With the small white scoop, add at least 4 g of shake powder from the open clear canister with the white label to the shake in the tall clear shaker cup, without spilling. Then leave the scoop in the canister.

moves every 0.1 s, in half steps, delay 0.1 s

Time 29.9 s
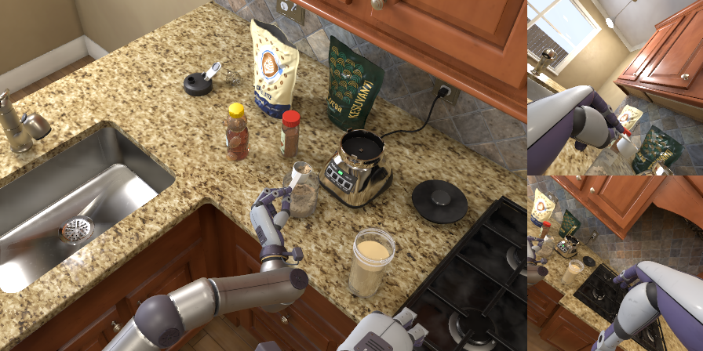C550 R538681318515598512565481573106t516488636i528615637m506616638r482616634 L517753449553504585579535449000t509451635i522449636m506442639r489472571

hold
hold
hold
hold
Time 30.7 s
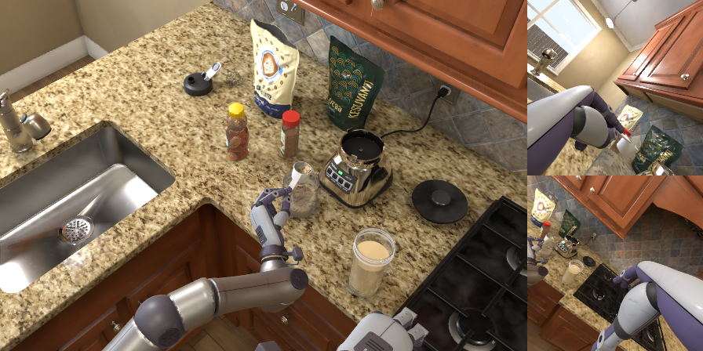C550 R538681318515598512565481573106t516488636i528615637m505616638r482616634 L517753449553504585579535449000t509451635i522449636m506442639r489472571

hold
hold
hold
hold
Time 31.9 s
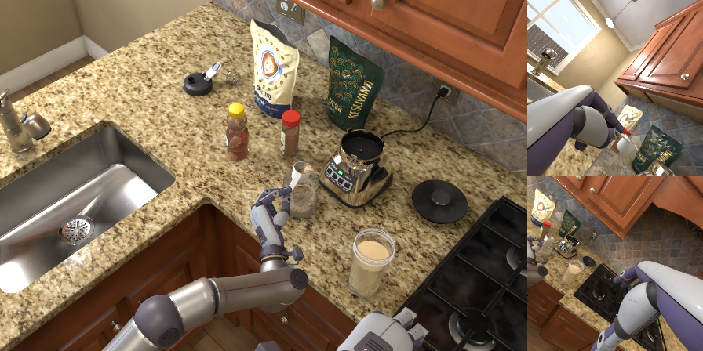C550 R538681318515598512565481573106t516488636i528615637m506616638r482616634 L517753449553504585579535449000t509451635i522449636m506442639r489472571

hold
hold
hold
hold
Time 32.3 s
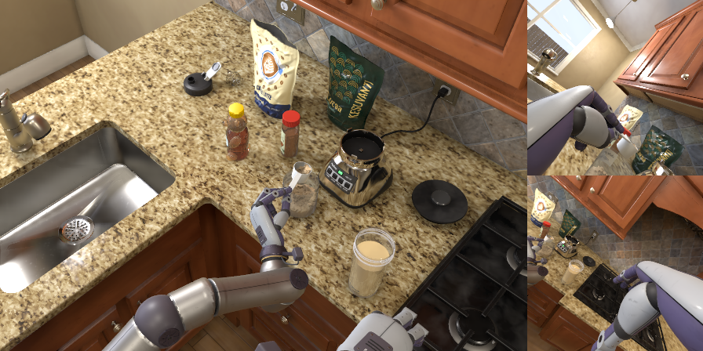C550 R538681318515598512565481573106t516488636i528615637m506616638r482616634 L517753449553504585579535449000t509451635i522449636m505442639r489472571

hold
hold
hold
hold
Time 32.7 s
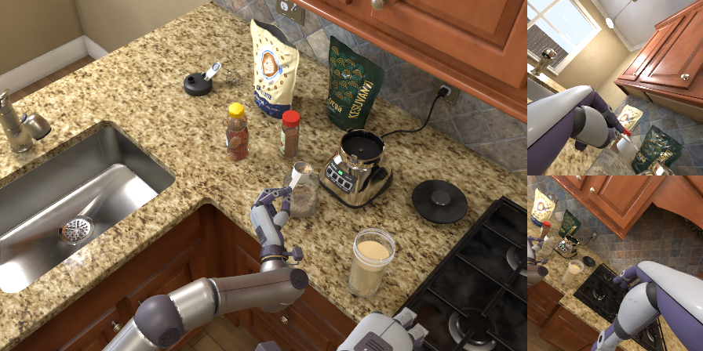C550 R538681318515598512565481573106t516488636i528615637m506616638r482616634 L517753449553504585579535449000t509451635i522449636m505442639r489472571

L505482485497506494500
L510464466492512488500
L515450454488516487500
L518446448485520487500
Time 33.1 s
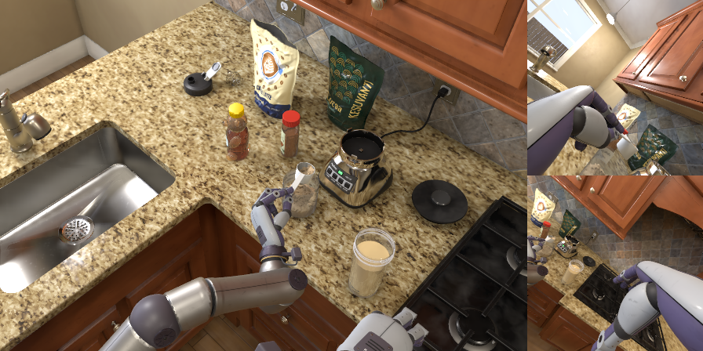C550 R538681318515598512565481573106t516488636i528615637m506616638r482616634 L518749446557504582578531445000t509451635i522449636m506442639r489472571

L519442444486522485500
L521446446486520485500
L524450443488522487500
L525458439489524491500
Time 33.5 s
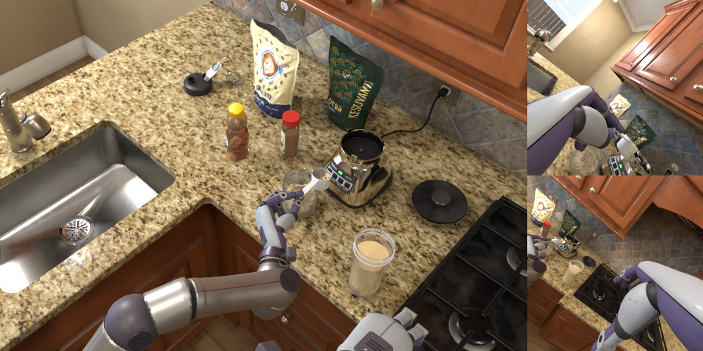C550 R538681318515598512565481573106t516488636i528615637m506616638r482616634 L524735432570505571570514430000t509451635i522449636m505442639r489472571

L527470440493524495500
L529480440496524498500
L531492439499526501500
L532496438501526504500
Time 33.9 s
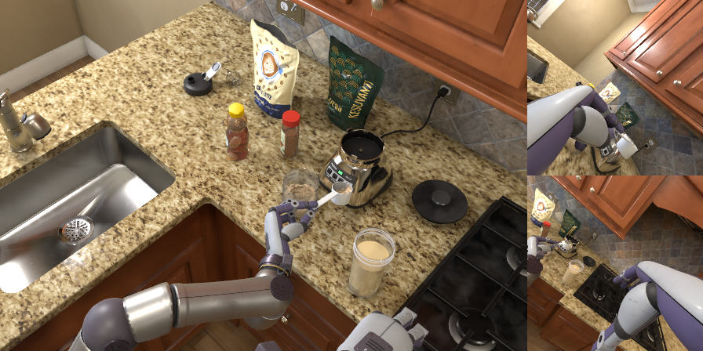C550 R538681318515598512565481573106t516488636i528615637m505616638r482616634 L531729418582505557556508418000t509451635i522449636m505442639r489472571

L534498439504524504500
L535500441503524503500
L530500450501520504500
L524498461501516504500
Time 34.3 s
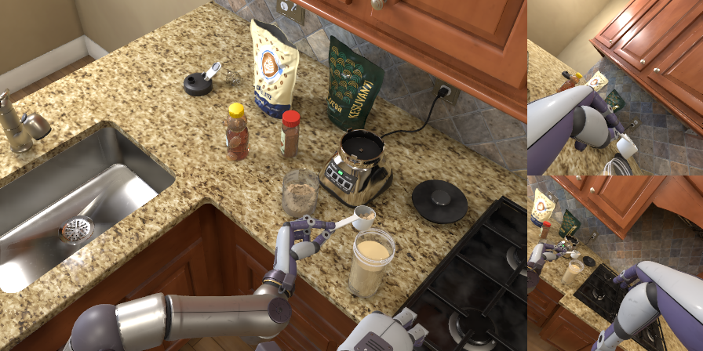C550 R538681318515598512565481573106t516488636i528615637m506616638r482616634 L539729404591507541540511409000t509451635i522449636m506442639r489472571

L514500479
hold
L500500500500502500500
hold
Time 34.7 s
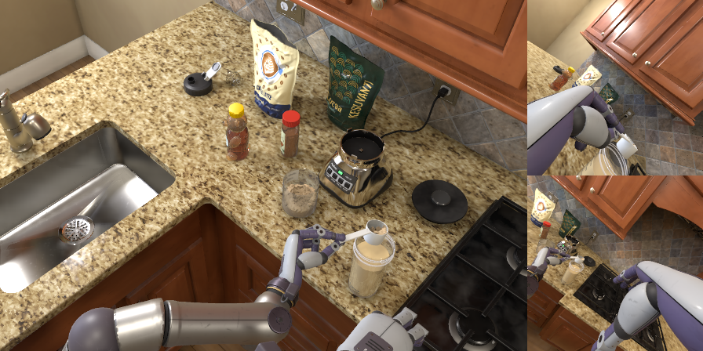C550 R538681318515598512565481573106t516488636i528615637m505616638r482616634 L541729400593508536535512407000t509451635i522449636m505442639r489472571

hold
hold
hold
hold
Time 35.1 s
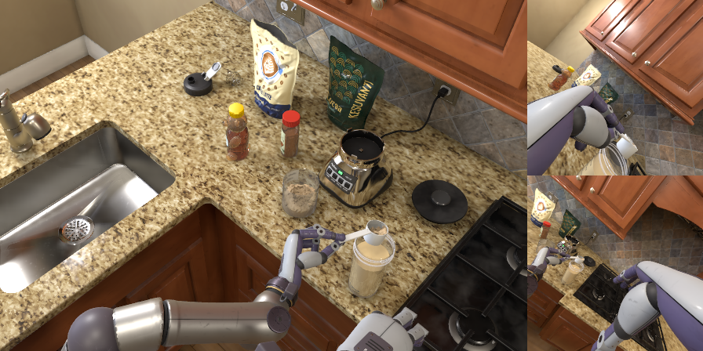C550 R538681318515598512565481573106t516488636i528615637m505616638r482616634 L541729400593508536535512407000t509451635i522449636m505442639r489472571

hold
L500500500503500500500
L500500500508502503500
L501500501515504508500
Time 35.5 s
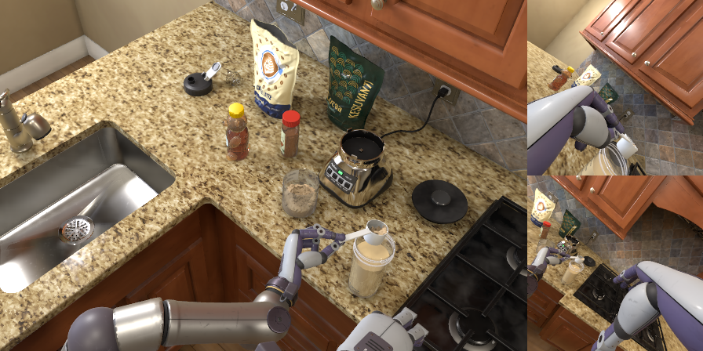C550 R538681318515598512565481573106t516488636i528615637m506616638r482616634 L541729400593508536534514407000t509451635i522449636m505442639r489472571

L501500504524504511500
L501500504529506514500
L503500503532508514500
L501500504532508514500
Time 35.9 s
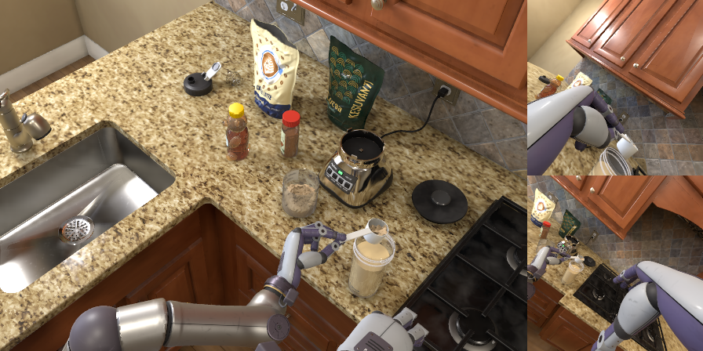C550 R538681318515598512565481573106t516488636i528615637m506616638r482616634 L542729401594510534529530409000t509451635i522449636m505442639r489472571

L503502503533508516500
L503498503533508516500
L503500503533508516500
L501500504532508514500
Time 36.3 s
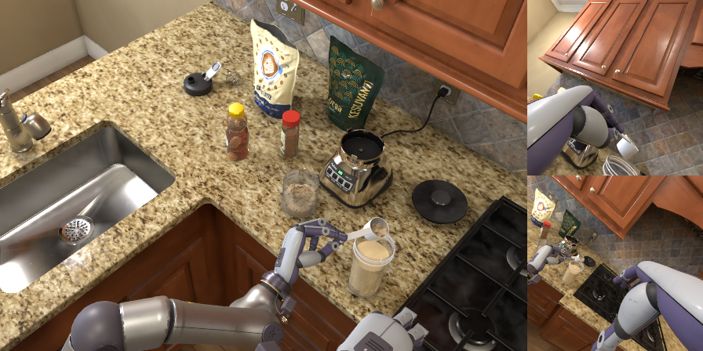C550 R538681318515598512565481573106t516488636i528615637m506616638r482616634 L542729401594514530517558420000t509451635i522449636m506442639r489472571

L503500503532508514500
L503500503533508516500
L501502501532508514500
L498504504532508514500
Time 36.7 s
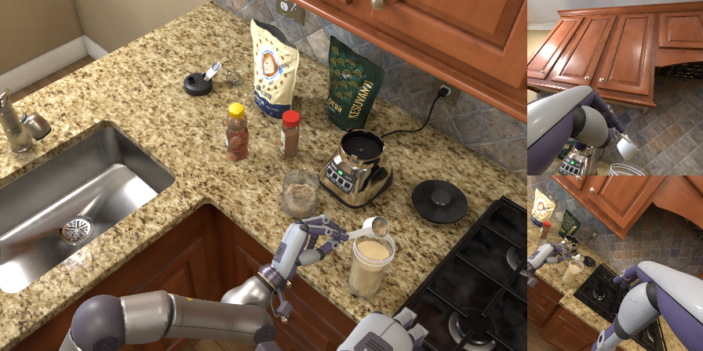C550 R538681318515598512565481573106t516488636i528615637m505616638r482616634 L543730402594518529506575434000t509451635i522449636m506442639r489472571

L500504503532508514500
L500504503530508515500
L499506501529508514500
L497504503529510514500
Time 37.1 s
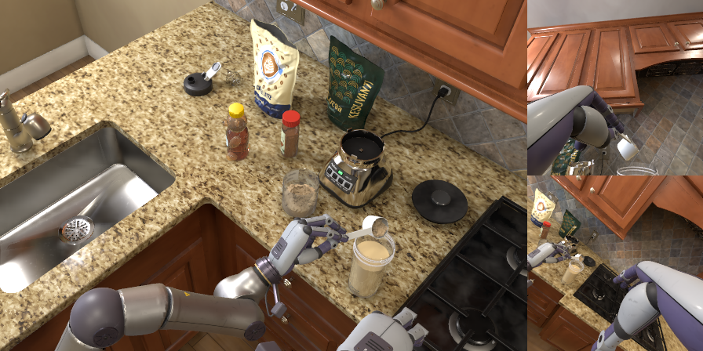C550 R538681318515598512565481573106t516488636i528615637m506616638r482616634 L543731402593523528491589456000t509451635i522449636m506442639r489472571

L499504501532510514500
L500504503532508514500
L501504501530508515500
L500504503530508515500
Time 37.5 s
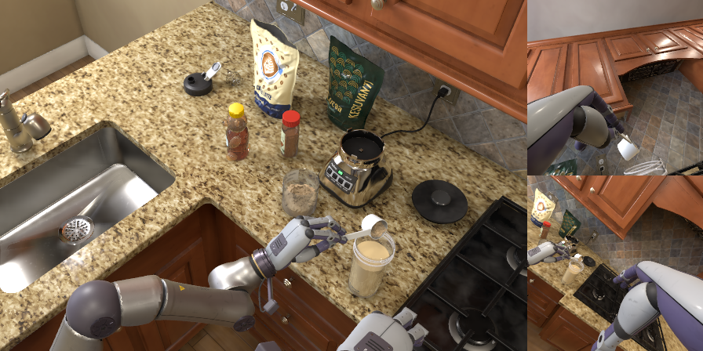C550 R538681318515598512565481573106t516488636i528615637m505616638r482616634 L543732403592526528480595476000t509451635i522449636m505442639r489472571

L499504501532508514500
L499504501531508513500
L500502500529510514500
L501502499530510515500
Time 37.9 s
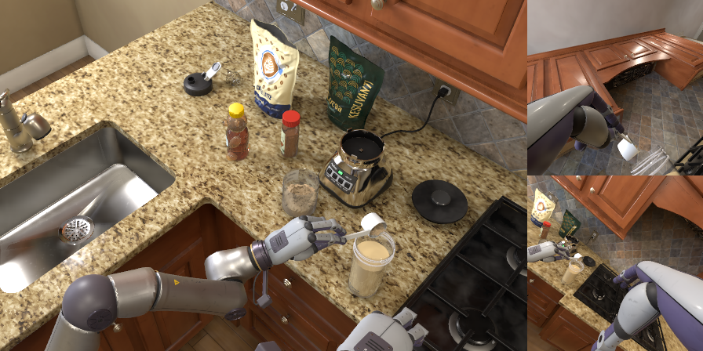C550 R538681318515598512565481573106t516488636i528615637m505616638r482616634 L542733403591530529468595500000t509451635i522449636m505442639r489472571

L501502499532508514500
L501502499532508514500
L500500497530510515500
L500500497529510514500
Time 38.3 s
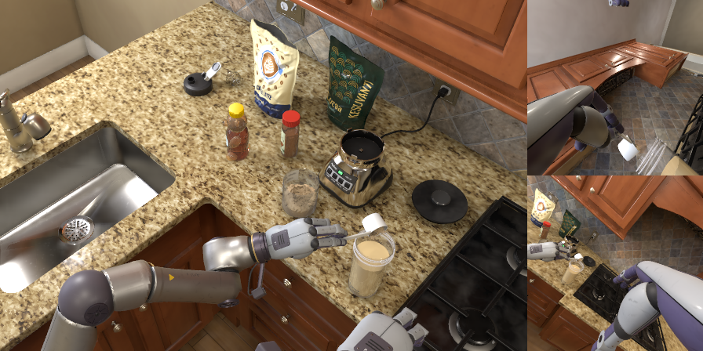C550 R538681318515598512565481573106t516488636i528615637m506616638r482616634 L543734403589534531457586528000t509451635i522449636m506442639r489472571

L500500500531508513500
L501502499532508514500
L502500496529508514500
L500500497529508514500
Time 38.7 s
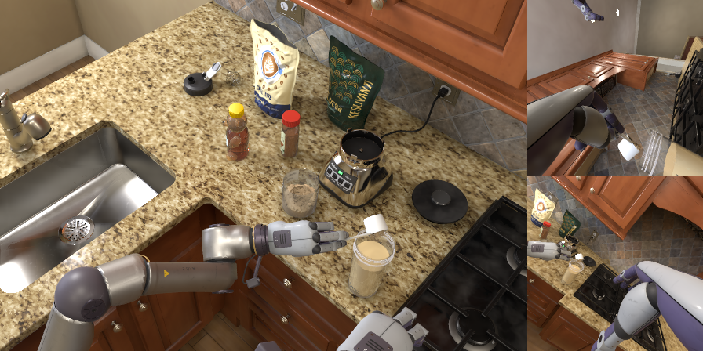C550 R538681318515598512565481573106t516488636i528615637m506616638r482616634 L543734403587536533452574547000t509451635i522449636m505442639r489472571

L500502497532510514500
L501502499531510513500
L503502497529510514500
L502502496529508514500
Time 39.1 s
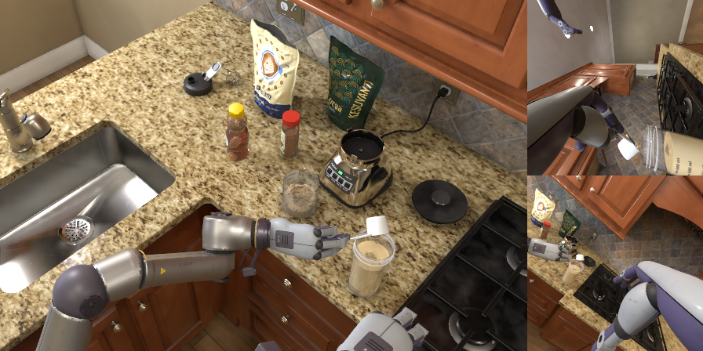C550 R538681318515598512565481573106t516488636i528615637m506616638r482616634 L543734402586537536448555565000t509451635i522449636m505442639r489472571

L500502497529508514500
L500500497529508514500
L501502499522506509500i499511495
L501502499514504506500
